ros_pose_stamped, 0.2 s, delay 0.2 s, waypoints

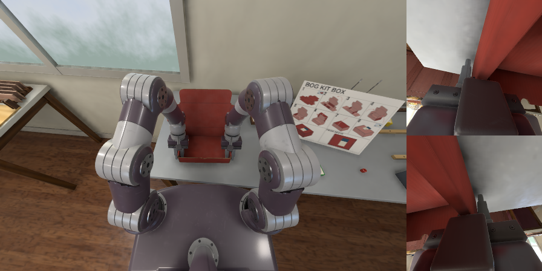R 321 -136 28, -38 -2 -93, -4 -100 4, 18. L 326 124 29, -37 5 -93, -2 -100 -4, 18. Base. Head 0 57. Camera 11 0 714, 54 0 -84, 0 -100 0
right_pose: {position: {x: 0.3210, y: -0.1363, z: 0.0285}, orientation: {x: 0.981, y: -0.022, z: -0.191, w: 0.016}}
right_gripper: {position: 0.0181}
left_pose: {position: {x: 0.3261, y: 0.1244, z: 0.0286}, orientation: {x: -0.981, y: 0.007, z: 0.191, w: 0.022}}
left_gripper: {position: 0.0181}
base: {forward: 0.0000, left: 0.0000, turn_left: 0.000}
head: {pan: 0.001, tilt: 0.995}

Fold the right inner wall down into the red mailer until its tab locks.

right_pose: {position: {x: 0.3181, y: -0.1366, z: 0.0214}, orientation: {x: 0.978, y: -0.025, z: -0.207, w: 0.014}}
right_gripper: {position: 0.0174}
left_pose: {position: {x: 0.3226, y: 0.1243, z: 0.0219}, orientation: {x: -0.980, y: 0.007, z: 0.199, w: 0.022}}
left_gripper: {position: 0.0175}
base: {forward: 0.0002, left: -0.0001, turn_left: 0.000}
